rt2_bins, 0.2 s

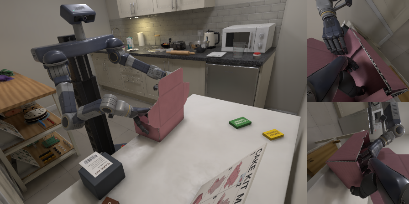R 631 -84 54, 62 7 -78, -5 100 5, 48, tips 15 15 124, 20 81 125, 4 76 125, -12 75 122, -28 76 109. L 621 61 18, 26 1 -96, -7 100 -1, 59, tips 14 -11 124, 19 -85 125, 4 -85 125, -12 -86 121, -27 -88 109. Base. Camera 1133 -573 546, -62 65 -45, 76 64 -11

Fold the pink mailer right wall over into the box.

0 128 124 122 101 120 129 151 128 130 128 129 125 128 128 126 129 128 126 128 128 126 128 128 128 128 128 128 128 93 128 128 128 128 128 128 128 128 128 128 128 128 128 128 128 128 128 128
